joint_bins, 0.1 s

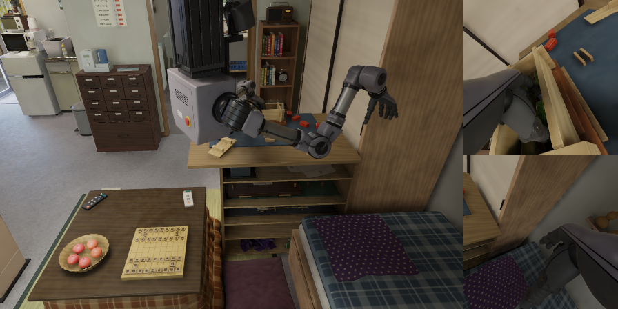R joints 58 26 95 27 -115 2, 593 -425 391, 0 0 -100, 100 0 0, 96, tips 15 -12 123, 26 105 124, 5 106 125, -16 106 122, -40 102 103. L joints 40 25 63 39 -73 -32, 645 450 80, 0 0 -100, -94 34 0, 35, tips 15 -9 125, 23 -74 126, 5 -44 66, -12 -41 59, -27 -39 54. Torso joints 782. Base. Camera -506 -1074 914, 44 73 -52, 85 -52 -1

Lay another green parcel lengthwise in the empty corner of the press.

128 128 128 128 128 128 255 128 128 128 128 128 128 128 128 128 128 128 128 128 128 128 127 128 128 128 129 128 55 128 128 128 128 128 128 128 128 128 128 128 128 128 128 128 128 128 128 128
